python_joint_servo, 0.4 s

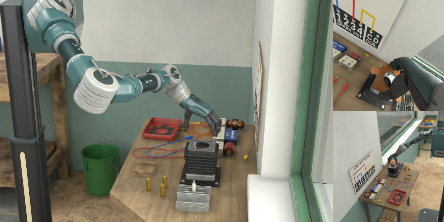R joints 48 50 -73 111 23 -63 78, 535 -120 170, 5 14 -99, 99 -10 4, 83, tips 15 -1 124, 21 97 125, 4 95 125, -13 96 121, -27 93 108. Torso joints 876. Base. Camera 474 -1678 829, -3 93 -36, 100 4 0
arm.servo_j([0.832, 0.865, -1.283, 1.932, 0.406, -1.098, 1.362])
arm.gripper.move(0.083)
arm.move_thumb(0.015, -0.001, 0.124)
arm.move_index(0.021, 0.097, 0.125)
arm.move_middle(0.004, 0.095, 0.125)
arm.move_ring(-0.013, 0.096, 0.121)
arm.move_little(-0.027, 0.093, 0.108)
torso.move(0.876)
base.move(0.000, 0.000, 0.000)

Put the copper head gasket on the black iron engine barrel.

arm.servo_j([0.807, 0.845, -1.287, 1.881, 0.377, -1.058, 1.363])
arm.gripper.move(0.067)
arm.move_thumb(0.015, 0.015, 0.125)
arm.move_index(0.020, 0.086, 0.126)
arm.move_middle(0.004, 0.092, 0.125)
arm.move_ring(-0.012, 0.093, 0.122)
arm.move_little(-0.027, 0.092, 0.108)
